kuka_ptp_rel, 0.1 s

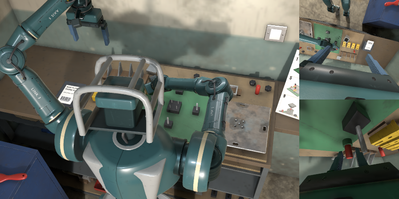R joints 89 1 -116 74 -120 31 -127, 564 136 71, 48 47 -74, -70 71 0, 38. L joints -11 144 50 85 -35 112 -143, 338 244 536, 0 0 -100, 0 100 0, 110. Torso joints 487. Base. Camera -475 -300 1280, 60 26 -76, 30 -95 -9

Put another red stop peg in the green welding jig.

R: PTP_REL {A1 2.16, A2 0.49, A3 0.72, A4 1.19, A5 2.79, A6 1.20, A7 -1.47}
